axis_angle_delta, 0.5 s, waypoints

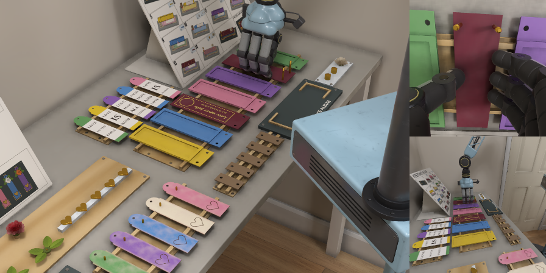R 686 -4 33, -1 0 -100, -54 84 1, 33, tips 0 -30 176, 30 27 178, 0 27 178, -30 26 178. Camera -551 719 853, 73 -33 -60, -41 -91 -1

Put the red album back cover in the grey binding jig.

position: -4.1 0.2 2.0; rotation: 0.00 0.00 -1.00 19.2; gripper: 1.8; thumb: 0.0 1.3 -0.4; index: 0.0 -0.6 -0.2; middle: 0.0 -0.5 -0.2; ring: 0.0 -0.5 -0.2
